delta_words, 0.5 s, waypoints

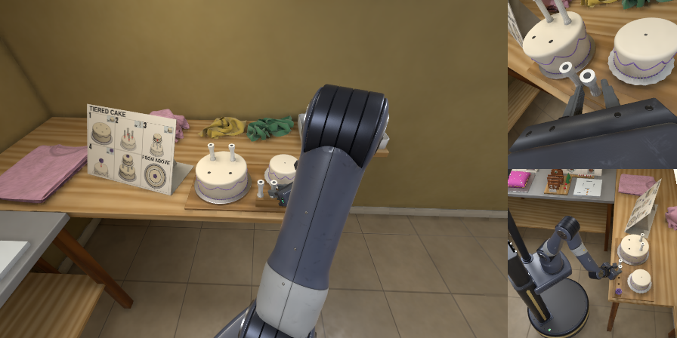R 78 593 557, -50 59 64, 79 0 62, 34. Base. Camera 693, 0 66 75, 100 0 0

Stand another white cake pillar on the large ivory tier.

R left 9 down 11 away 12 tipaway 0 B500500500
